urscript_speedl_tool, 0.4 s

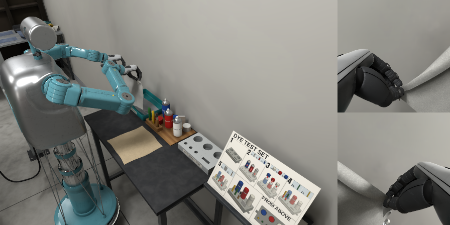R -230 741 1442, 34 91 24, 74 -42 53, 0, tips 17 42 125, 21 56 125, 5 53 127. L -347 741 1608, 34 91 24, -74 42 -53, 0, tips 17 -39 123, 21 -53 124, 5 -46 125. Base. Camera 1038, -2 57 82, 100 4 0

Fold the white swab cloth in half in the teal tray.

speedl(in_tool([0.000, 0.000, 0.000, 0.00, 0.00, 0.00]), a=5) # right
rq_move(255) # right
set_thumb([0.000, 0.000, 0.000]) # right
set_index([0.000, 0.000, 0.000]) # right
set_middle([0.000, 0.000, 0.000]) # right
speedl(in_tool([0.000, 0.000, 0.000, 0.00, 0.00, 0.00]), a=5) # left
rq_move(255) # left
set_thumb([0.000, 0.000, 0.000]) # left
set_index([0.000, 0.000, 0.000]) # left
set_middle([0.000, 0.000, 0.000]) # left
set_base([0.008, 0.000, 0.000])
